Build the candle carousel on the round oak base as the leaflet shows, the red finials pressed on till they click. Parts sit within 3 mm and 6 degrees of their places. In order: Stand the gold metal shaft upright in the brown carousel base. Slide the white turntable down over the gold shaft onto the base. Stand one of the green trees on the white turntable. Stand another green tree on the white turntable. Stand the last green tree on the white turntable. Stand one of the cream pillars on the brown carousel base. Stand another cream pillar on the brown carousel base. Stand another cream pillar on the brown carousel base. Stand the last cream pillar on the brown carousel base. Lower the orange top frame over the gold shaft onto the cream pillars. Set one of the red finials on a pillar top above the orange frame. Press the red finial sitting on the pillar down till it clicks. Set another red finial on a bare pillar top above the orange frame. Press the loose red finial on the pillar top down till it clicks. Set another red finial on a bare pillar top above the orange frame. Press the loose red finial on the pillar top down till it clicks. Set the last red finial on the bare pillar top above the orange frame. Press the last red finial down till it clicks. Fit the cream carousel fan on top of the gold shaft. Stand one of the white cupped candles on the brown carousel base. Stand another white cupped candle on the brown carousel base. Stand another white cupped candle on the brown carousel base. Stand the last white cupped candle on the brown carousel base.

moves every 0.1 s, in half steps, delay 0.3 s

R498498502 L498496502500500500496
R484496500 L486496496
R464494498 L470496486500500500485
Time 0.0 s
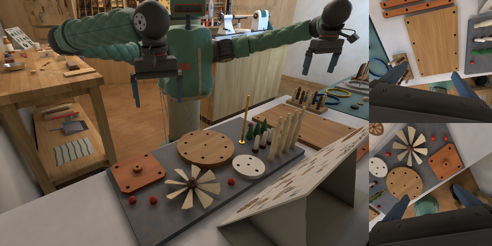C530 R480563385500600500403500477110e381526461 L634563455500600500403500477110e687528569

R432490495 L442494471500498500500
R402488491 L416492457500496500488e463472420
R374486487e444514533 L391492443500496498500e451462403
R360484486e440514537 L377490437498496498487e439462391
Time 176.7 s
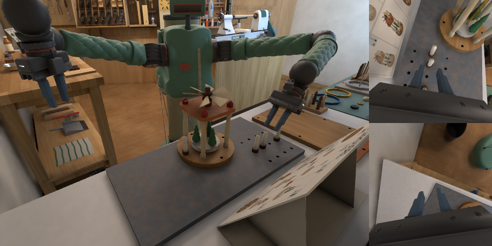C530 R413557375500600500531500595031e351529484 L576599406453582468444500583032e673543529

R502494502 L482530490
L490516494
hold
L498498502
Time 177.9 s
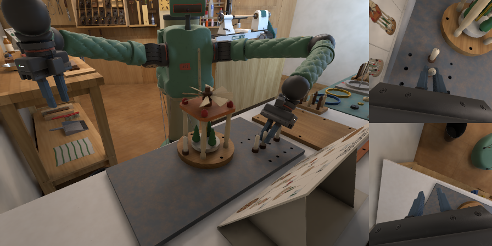C530 R413557375500600500531500595031e351529483 L570610402452582468444499583013e669546523

hold
L502478502
L500456502
L498428494500504500500e488484488
L496412482500510500500e476478474
L490418468500516500500e466490458
L484440458500522500500e457506446
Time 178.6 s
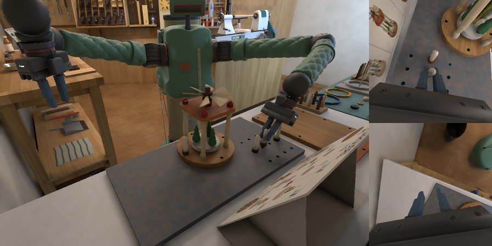C530 R413557375500600500531500595031e351529483 L570604402452582468444500583013e669544523

L475462446500532500500e443522429
L467474438498540500500e427530413
L451490437498548500500e409536401
L435502441500554500500e391540395
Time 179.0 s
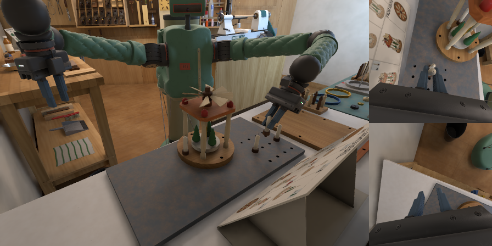C530 R413557375500600500531500595031e351529483 L567589395448582475455499590013e662542514

L422508457500558500500e381540395
L414510475498558500500e381534407
L408512495498556500500e387530423
L404510509498554500500e389524433
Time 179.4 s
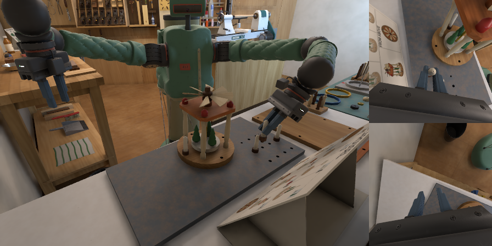C530 R413558375500600500531500595031e351529483 L556588381443582495491499600013e643548496

L414512519500546500500e403524447
L428516523500536500500e422524459
L456526518500520500500
L480534510500510500500
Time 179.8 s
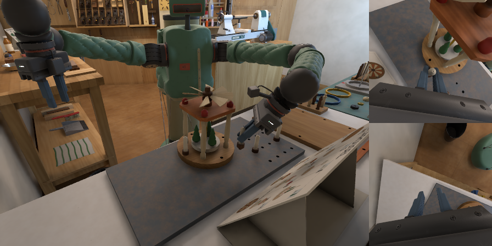C530 R413558375500600500531500595031e351529484 L537591380445582518531500595013e623551483

L498528504
L502518502
hold
L500498504
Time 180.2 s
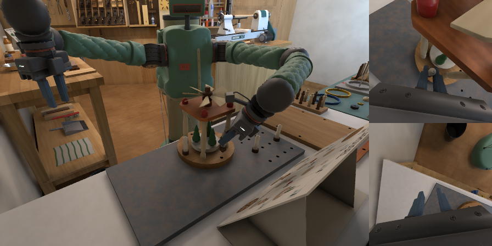C530 R413557375500600500531500595031e351528483 L528597383448582525543499590013e619555480

hold
hold
hold
L502504502
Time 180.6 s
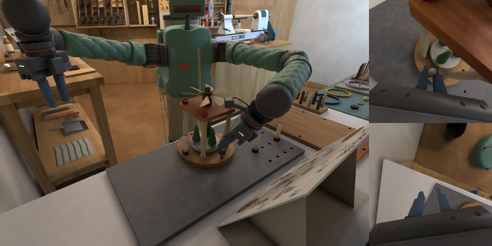C530 R413557375500600500531500595031e351528484 L528599383448582525543500590013e619556480

L502510502
L500512504
L500508504
L502506504
L502504502
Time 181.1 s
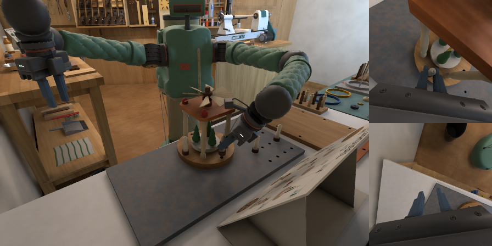C530 R413557375500600500531500595031e351528484 L528601383448582525543500590013e619557480

L502504502
Le478506488
hold
hold
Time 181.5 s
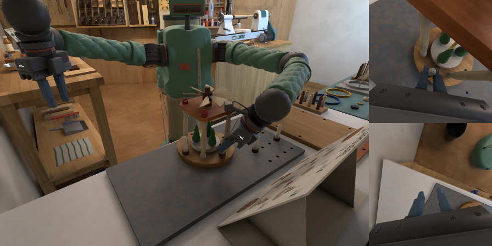C530 R413557375500600500531500595031e351528484 L528603383448582525543500590013e619558480

L500502504
L500506504500500502518
L502506502
hold
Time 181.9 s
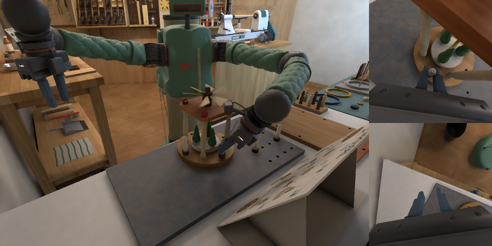C530 R413557375500600500531500595031e351528484 L528603383448582525543500590013e619558480

hold
hold
hold
hold
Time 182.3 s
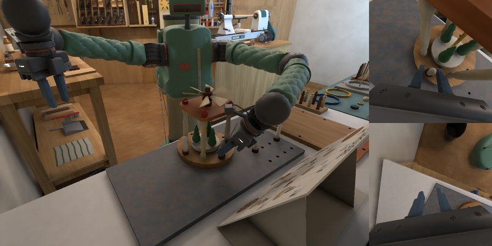C530 R413557375500600500531500595031e351528484 L528604383448581525543500590031e619559480

L514494498498492500500
L528490494498482500500
L548484490500470500500e526496514
L562480487500458500500e540494520
L578476491500448500500e560490533
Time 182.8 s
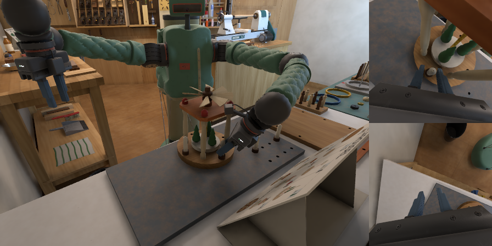C530 R413558375500600500531500595031e351528483 L530604382447582523540500592031e623558482

L586472499500444500500e572482547
L588468511500440500500e579476555
L580468525500440500500e581474565
L574470541500440500500e581466573
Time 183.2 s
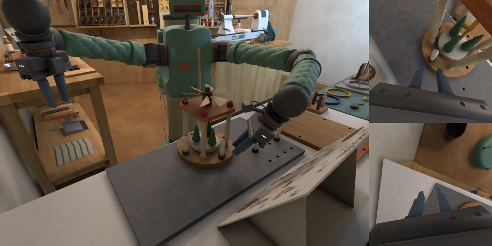C530 R413557375500600500531500595031e351528484 L543601380443582505509500600031e638554491

L567476557500440500500e577456579
L555482569500438500500e569450581
L543490574500442500500e555452573
L531498572500448500500e537450560
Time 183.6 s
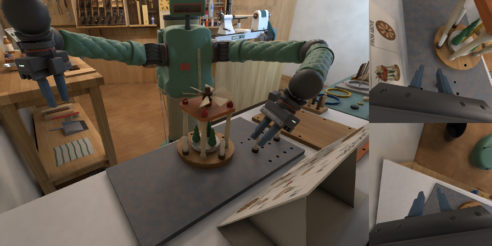C530 R413557375500600500531500595031e351529484 L560595385446582480466500594031e657544509

L519504560500458500500
L506514538502472500500
L498520514502484500500
L496520500
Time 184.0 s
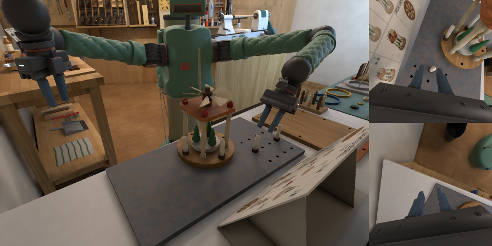C530 R413557375500600500531500595031e351529484 L568594400458582460432501573031e667532524

L496512498
hold
hold
L500496502
